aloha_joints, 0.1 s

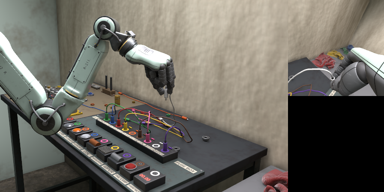R joints 62 28 125 -16 -102 30, 331 -543 237, 25 -24 -94, -15 -97 21, 0, tips 18 43 148, 22 68 151, 8 54 76, -13 52 68. Torso joints 624. Base. Camera -566 -829 476, 89 36 -27, 38 -93 2
[1.087, 0.486, 2.177, -0.271, -1.788, 0.522, 0.00, 0.018, 0.043, 0.148, 0.022, 0.068, 0.151, 0.008, 0.054, 0.076, -0.013, 0.052, 0.068, 0.624, 0.000, 0.000, 0.000]

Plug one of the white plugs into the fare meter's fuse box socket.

[1.086, 0.358, 2.199, -0.277, -1.724, 0.713, 0.00, 0.020, 0.053, 0.146, 0.023, 0.059, 0.147, 0.008, 0.054, 0.076, -0.013, 0.052, 0.068, 0.624, 0.000, 0.000, 0.000]
